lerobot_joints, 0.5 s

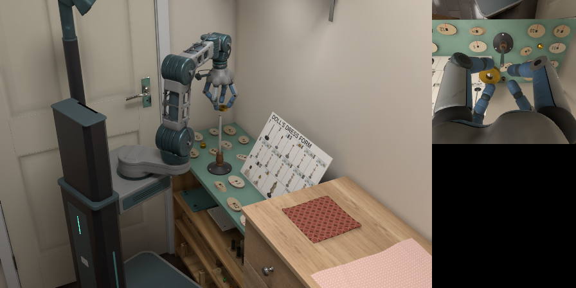R joints 61 -75 0 95 2 85 -13, 457 -69 322, 0 0 -100, 90 43 0, 40, tips 0 -37 157, 22 0 152, 0 22 152, -39 0 157. Torso joints 557. Base. Camera -1000 -1467 1300, 62 60 -50, 70 -71 0
{"j1.pos": 61.2, "j2.pos": -75.4, "j3.pos": 0.2, "j4.pos": 94.6, "j5.pos": 2.0, "j6.pos": 85.1, "j7.pos": -13.0, "grip.pos": 25, "thumb_x.pos": 0.0, "thumb_y.pos": -37.4, "thumb_z.pos": 156.5, "index_x.pos": 21.5, "index_y.pos": 0.0, "index_z.pos": 151.6, "middle_x.pos": 0.0, "middle_y.pos": 21.8, "middle_z.pos": 152.0, "ring_x.pos": -39.5, "ring_y.pos": 0.0, "ring_z.pos": 157.3, "t1.pos": 557.3, "forward.pos": 0.0, "left.pos": 0.0, "turn_left.pos": 0.0}

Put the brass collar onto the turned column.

{"j1.pos": 57.8, "j2.pos": -74.7, "j3.pos": 1.4, "j4.pos": 91.7, "j5.pos": 0.7, "j6.pos": 86.8, "j7.pos": -9.1, "grip.pos": 16, "thumb_x.pos": 0.0, "thumb_y.pos": -26.5, "thumb_z.pos": 152.9, "index_x.pos": 20.4, "index_y.pos": 0.0, "index_z.pos": 151.1, "middle_x.pos": 0.0, "middle_y.pos": 21.5, "middle_z.pos": 151.7, "ring_x.pos": -20.4, "ring_y.pos": 1.0, "ring_z.pos": 150.3, "t1.pos": 557.3, "forward.pos": 0.0, "left.pos": 0.0, "turn_left.pos": 0.0}
